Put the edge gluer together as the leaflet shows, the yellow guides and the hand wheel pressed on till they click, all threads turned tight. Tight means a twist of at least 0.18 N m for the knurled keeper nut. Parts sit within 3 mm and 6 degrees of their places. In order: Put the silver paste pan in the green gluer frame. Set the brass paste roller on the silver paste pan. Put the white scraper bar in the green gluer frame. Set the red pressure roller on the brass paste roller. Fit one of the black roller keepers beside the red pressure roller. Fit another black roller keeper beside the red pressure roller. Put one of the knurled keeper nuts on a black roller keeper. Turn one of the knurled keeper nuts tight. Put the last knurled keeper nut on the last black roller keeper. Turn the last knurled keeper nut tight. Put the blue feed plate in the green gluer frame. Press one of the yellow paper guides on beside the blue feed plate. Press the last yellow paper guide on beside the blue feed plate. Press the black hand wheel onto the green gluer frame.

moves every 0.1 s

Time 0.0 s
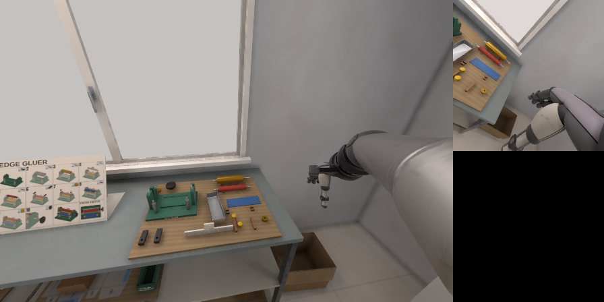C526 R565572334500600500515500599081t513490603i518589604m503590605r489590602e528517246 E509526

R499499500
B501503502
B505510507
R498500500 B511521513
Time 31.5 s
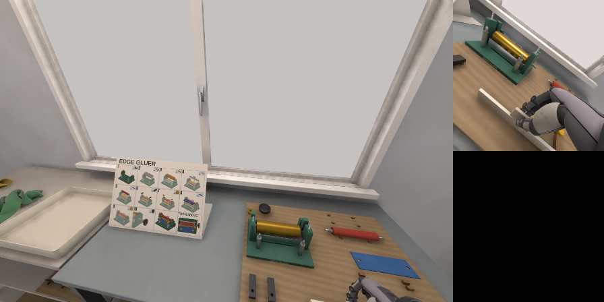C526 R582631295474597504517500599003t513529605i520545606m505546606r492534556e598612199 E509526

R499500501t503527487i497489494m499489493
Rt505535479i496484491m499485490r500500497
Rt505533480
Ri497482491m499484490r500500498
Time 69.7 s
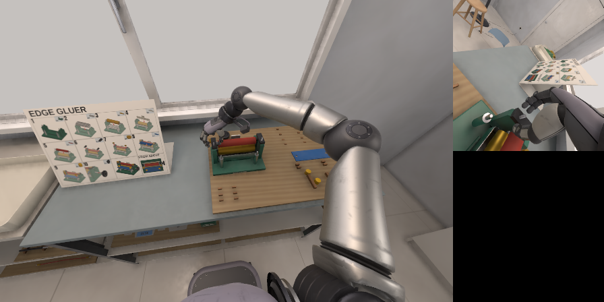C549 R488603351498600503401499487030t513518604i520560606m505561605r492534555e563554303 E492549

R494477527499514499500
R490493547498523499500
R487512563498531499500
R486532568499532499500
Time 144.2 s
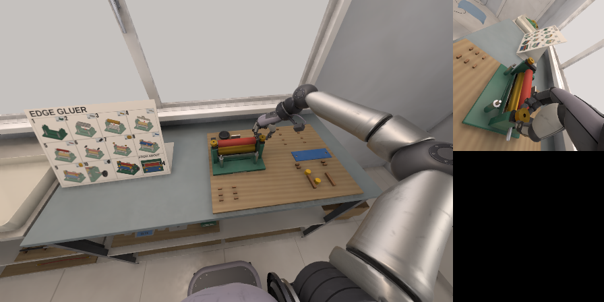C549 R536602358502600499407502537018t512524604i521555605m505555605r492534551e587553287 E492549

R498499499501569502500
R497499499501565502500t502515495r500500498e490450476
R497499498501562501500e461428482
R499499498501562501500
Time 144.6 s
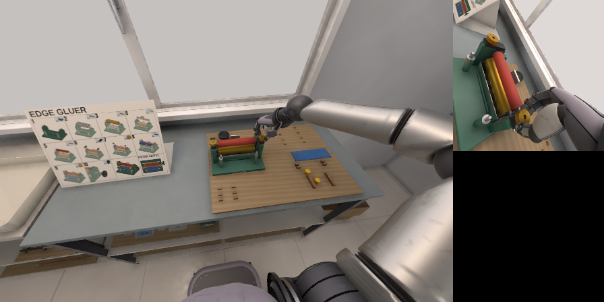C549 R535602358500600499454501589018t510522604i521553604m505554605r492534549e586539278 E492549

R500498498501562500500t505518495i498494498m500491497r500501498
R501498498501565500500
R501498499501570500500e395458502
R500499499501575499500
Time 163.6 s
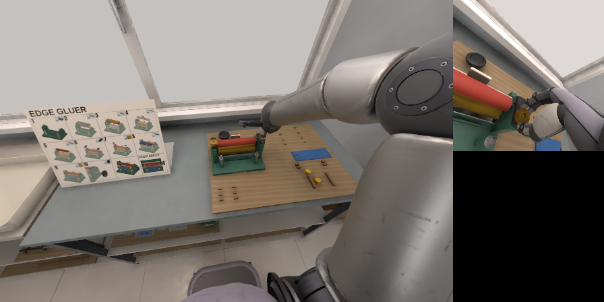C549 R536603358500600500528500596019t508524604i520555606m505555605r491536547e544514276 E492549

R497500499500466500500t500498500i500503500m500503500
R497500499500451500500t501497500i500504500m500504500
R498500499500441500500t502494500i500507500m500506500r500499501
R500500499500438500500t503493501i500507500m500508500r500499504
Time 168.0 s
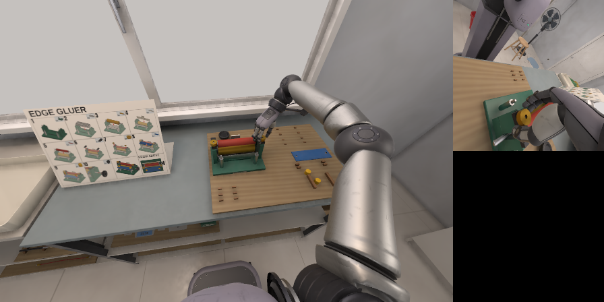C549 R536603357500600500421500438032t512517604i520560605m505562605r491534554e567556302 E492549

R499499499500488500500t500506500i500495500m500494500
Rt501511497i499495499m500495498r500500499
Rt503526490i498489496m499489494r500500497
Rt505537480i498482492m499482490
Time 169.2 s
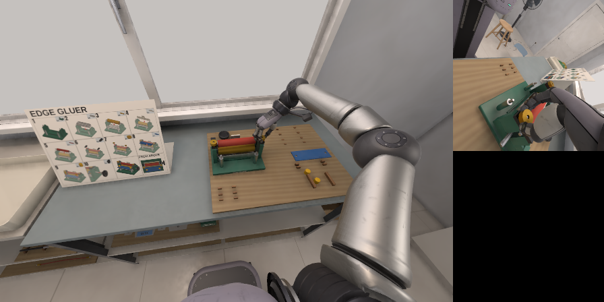C549 R537603357501600500403501474015t503527602i520550604m509559606r491535549e577554296 E492549

R499498503501548501500t516525489i498490496r500501498
R499498504501532502500t518524491i498492497m495482493
Rt515522491m497478491
Rt507524490i498491497m498475489
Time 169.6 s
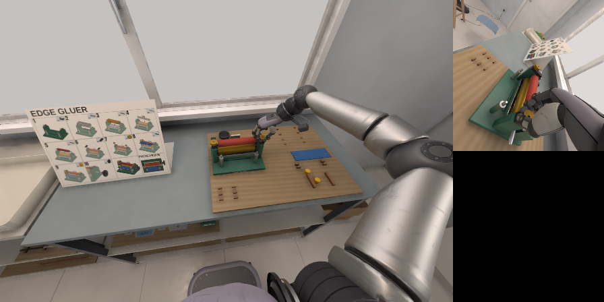C549 R536603357500600499401500514004t520536601i520547603m505558606r491536547e586553289 E492549

Rt497514494
Rt494511496i498491497m500484494
R505499505501501500500t495506498i498493498m501488495
R503500504501496499500t494497501i499499499m501494497r500499502
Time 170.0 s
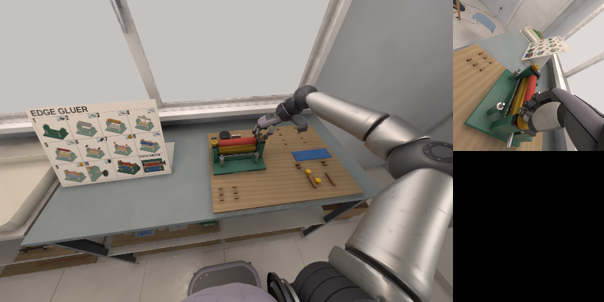C549 R536603357499600499401499516000t522543599i520547604m504554606r491536547e587553288 E492549

R501500504501489499500t491482505i500509501m501504499r500499504
R502500504501476499500t490472505i501516501m500510499r500498508
R502500504500463500500t489469506i501516501m500511500
R503501504500454500500t487468505m500507501
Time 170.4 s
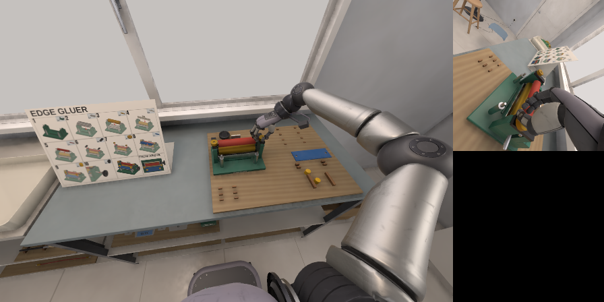C549 R535602357500600500400500494012t523536600i520561605m505562605r491534554e583554292 E492549

R505502505500450500500t485465504i500503500
R506504506500449500500t484462503
R505505507500452500500t485484505i500495500m500495500
R499502502499465501500t498507500i500488500m500487500
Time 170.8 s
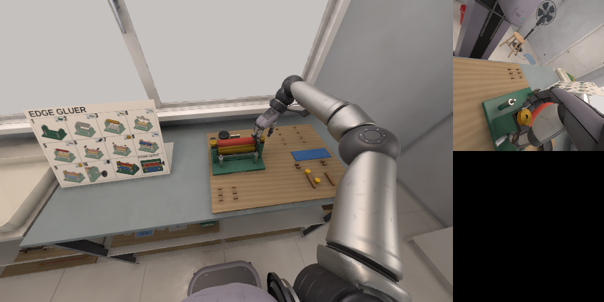C549 R536603357500600500418500443045t509506604i520563605m505563606r491534555e568556301 E492549

Rt503508500i500488500m500487500
Rt503505499i500495500m500494499
Rt502511500i499500500m500502499
hold
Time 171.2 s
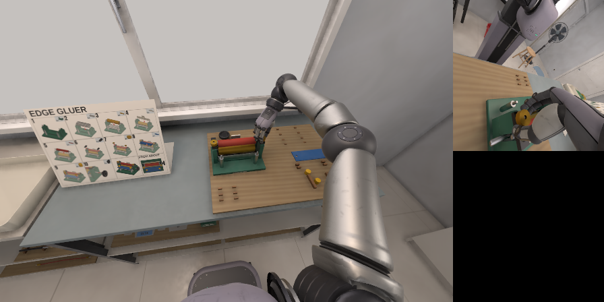C549 R536603357499600499428499430024t512518604i520554605m505556606r491534555e564558304 E492549

Rt500503500i500499500m500497499
Rt501508497i499491498m500489497r500500499
Rt503523490i498484494m499483493r500500498
Rt505536481i497480491m499479489
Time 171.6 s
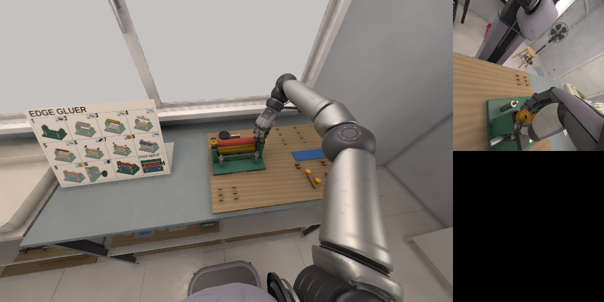C549 R536603357500600499428499430018t513522604i520552605m506554605r491534554e564558304 E492549

Ri497482492m499481490r500500498
R501498501501500500500t504536482i497480492m500478490r500500498
R501498503501504500500r500500498
R502498502501519499500t504534482i498477490m504480490r500500498
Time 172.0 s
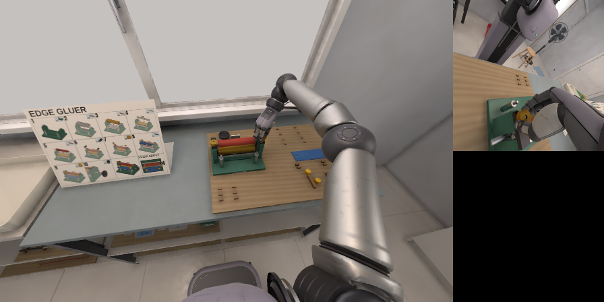C549 R536603357500600499428499431017t513524604i516553605m505554606r491534552e564558304 E492549

R502499503501536499500t503532484i501479491m499479489r500500498
R502499503500549500500t503528488i499482493m498481491r500501498
R502499502500556500500t503523491i495487495m497482492r500501498e550491466
R502499502501558500500t505518494i495490497m497482493r500501498
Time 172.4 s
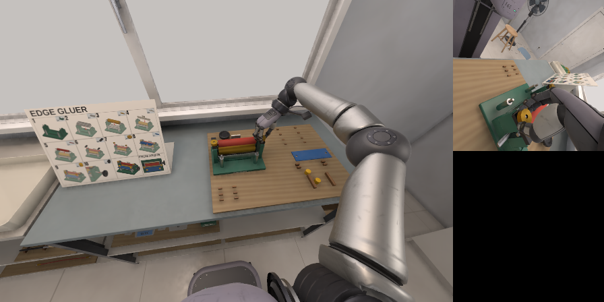C549 R537603358501600499406500467015t506526603i521551605m503557607r491535549e575555298 E492549

R501498503501555500500t510515495m501483493r500501498
R501498504501539501500t512513496i497491496m501483493
R501499504501523501500t514512497i497493497m499483493r500501499
Rt502511497
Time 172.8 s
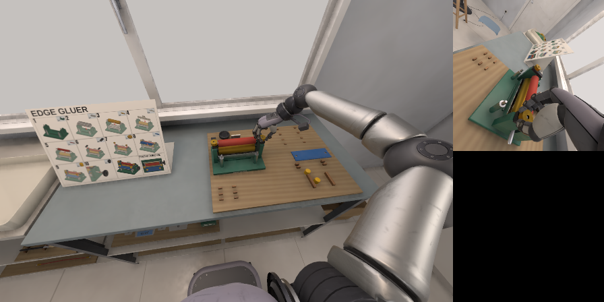C549 R537603357500600499401500513013t513527603i521547604m506559607r491536547e585553289 E492549

Rt500517494i497493497m499480492
Rt500518492i497491496m499479491
Ri497490496m499478491
R501499507501499500500t500508497i499496498m499489497
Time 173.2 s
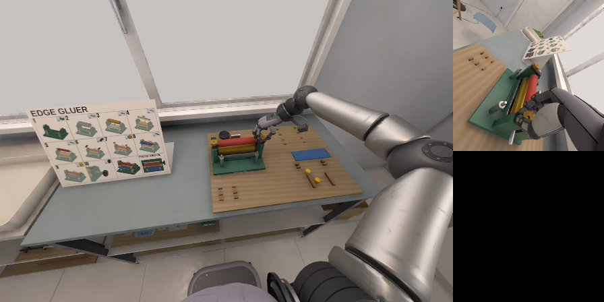C549 R536603357500600499401500516008t517531602i520545604m508558607r491536547e586553289 E492549

R498499505501494500500t499498501i500501500m499500500
R497499504501482500500t499497501i500502500m498502500
R497499504501469500500t498496501i500503500m499503500
R498499504500458500500t498495500i500504500m500503499
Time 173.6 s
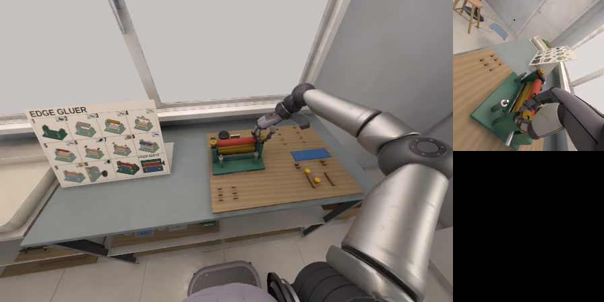C549 R536603357500600500400500494015t517527603i521549604m506561608r491536547e583553291 E492549

R498499504500452500500t497489501i501513501m500506499r500499502
R497499503500449500500t496486500i499517500m500505498r500498505
R498499501500448500500t497492501i499513500m499499499r500498507
R499499499500458500500t498504501i498501500m499486499r500499506
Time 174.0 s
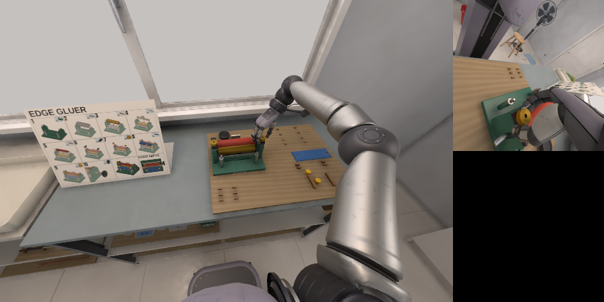C549 R536603357500600500418500443037t513515604i521565605m505564606r491534553e570556300 E492549

R499499498500473500500t499513501i499501501m500487500
R499499498t500504500i499499500m500498499
Rt501511497i499494499m500498497r500500499
Rt503525490i499485497m499490494r500500498
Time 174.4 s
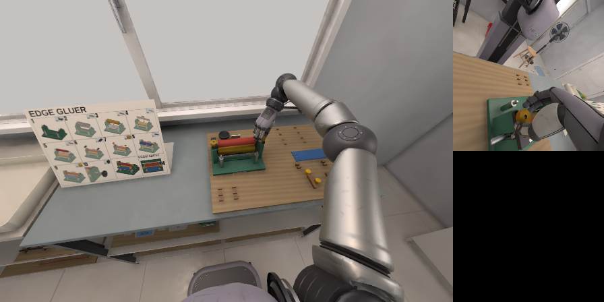C549 R536603357500600500429500430022t513523604i519560605m505556604r491534555e564557304 E492549

Rt505537481i498479494m499483492
R499498499i499485495r500500498
R500498500t504535481i499486495m500481491r500500498
R501498501500511500500m500480491r500500498
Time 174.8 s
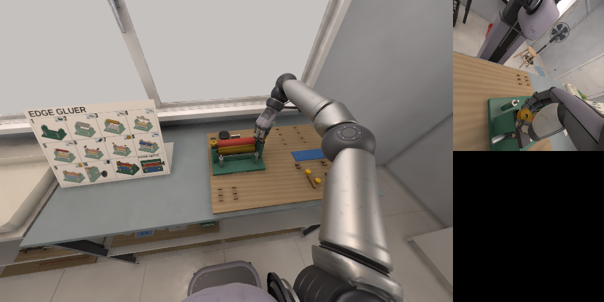C549 R536603358500600500429500430017t513526603i520554604m506556604r491534552e563557304 E492549

R501498501500528500500i498486495r500500498
R502498500500544500500t503528487i498489497m497483493r500500498e543494477
R501498500500553500500t503526489i497490497m497483493r500501498
R500498501501557500500t507529486i497488496m498479491r500501498
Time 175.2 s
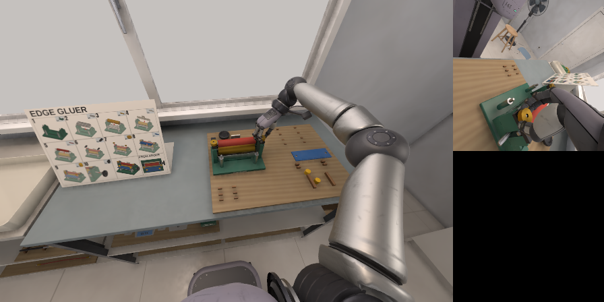C549 R537603358501600499406501467016t507528603i521554604m505559605r491534550e573556299 E492549

R500499502501558500500t511532484i497487495m499476489r500501498
R500498502501548501500t513532483i497485494m498475488r500501498
R500498503501531502500t516532483m496474487
Rt517531484m496476488r500501499
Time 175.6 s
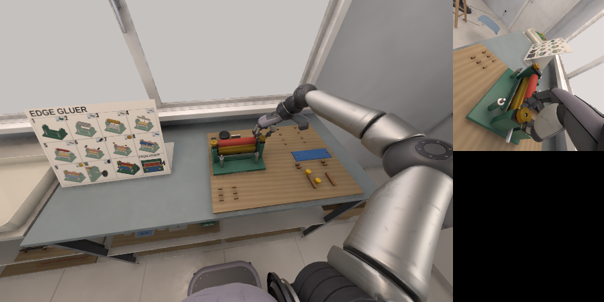C549 R537603358500600499401500513014t504529602i522554604m509557605r491536547e585553289 E492549

Rt518530484
hold
Rt520529484i495485494
Rt514521491i496489496m495482492
R501498500t505507498i499497499m498495498
R500497500501500499500t500499500i501500500m500501500
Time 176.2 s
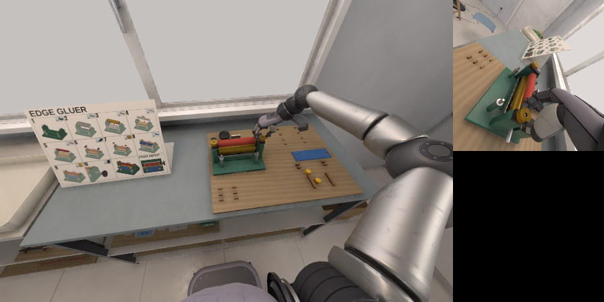C549 R537603358499600500401499515015t504528602i522555604m509558605r491536547e586553288 E492549

R498493499501497499500t500498500i501502500m501502500
R497487497500495499500t501497500i500503500m501502500
R498477497500497500500t501495500i500504500m501503499
R505471498500502500500t504490501i499506500m499504499r500499503
